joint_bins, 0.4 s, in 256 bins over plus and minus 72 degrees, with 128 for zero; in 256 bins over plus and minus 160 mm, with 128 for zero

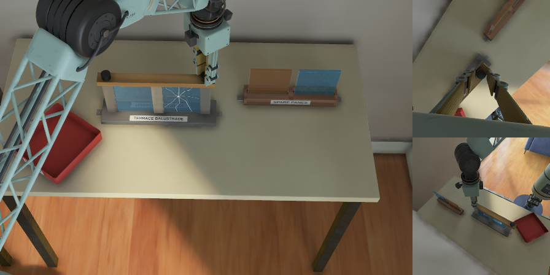R joints 35 46 81 0 53 -159, 764 -522 227, 0 0 -100, -84 -55 0, 38. Torso joints 161. Camera -313 -532 1614, 52 0 -85, 2 -100 1

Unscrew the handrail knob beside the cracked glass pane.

128 128 128 128 128 188 55 128
